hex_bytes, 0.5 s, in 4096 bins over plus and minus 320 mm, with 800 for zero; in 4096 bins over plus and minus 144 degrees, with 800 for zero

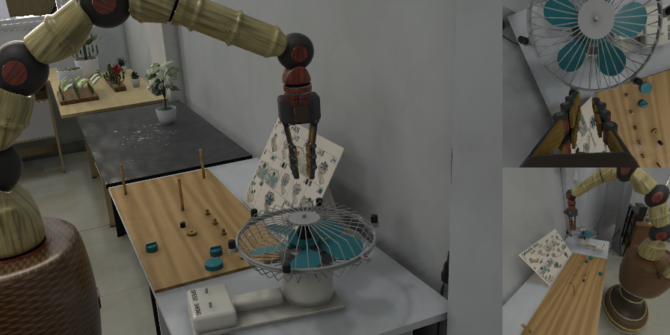R 82 484 1324, 1 100 0, -100 1 -8, 21. Base. Camera 1476, -3 33 94, 100 8 0

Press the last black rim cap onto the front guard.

58FAAF85E802802856CF3800800800
